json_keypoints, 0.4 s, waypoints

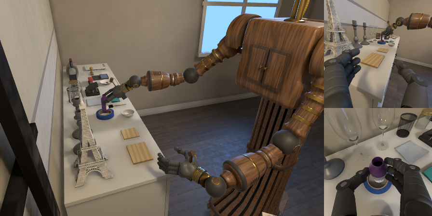R 714 -634 113, 69 -44 -58, -53 -85 1, 36, tips 0 -27 145, 23 23 146, 0 27 147, -23 24 147. L 596 -23 102, 29 -96 0, -96 -29 0, 84, tips 0 52 145, 23 -50 147, 0 -50 147, -23 -50 147. Camera 970 587 707, -42 -78 -47, -89 46 3
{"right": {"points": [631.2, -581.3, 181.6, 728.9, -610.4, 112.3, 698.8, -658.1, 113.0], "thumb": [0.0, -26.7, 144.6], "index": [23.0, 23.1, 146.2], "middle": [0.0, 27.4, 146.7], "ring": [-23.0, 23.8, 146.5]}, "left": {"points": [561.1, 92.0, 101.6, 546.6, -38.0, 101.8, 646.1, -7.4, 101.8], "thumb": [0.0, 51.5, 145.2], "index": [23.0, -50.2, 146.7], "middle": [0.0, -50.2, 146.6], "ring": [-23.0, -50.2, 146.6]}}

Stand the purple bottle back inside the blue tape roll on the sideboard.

{"right": {"points": [631.8, -580.7, 177.8, 725.4, -616.3, 108.5, 703.6, -650.9, 109.0], "thumb": [0.0, -18.9, 142.6], "index": [23.0, 21.8, 146.0], "middle": [0.0, 19.1, 144.8], "ring": [-23.0, 21.8, 145.6]}, "left": {"points": [560.7, 92.2, 101.9, 546.4, -37.9, 101.9, 646.1, -6.9, 101.9], "thumb": [0.0, 51.9, 145.1], "index": [23.0, -50.1, 146.4], "middle": [0.0, -50.1, 146.3], "ring": [-23.0, -50.1, 146.3]}}
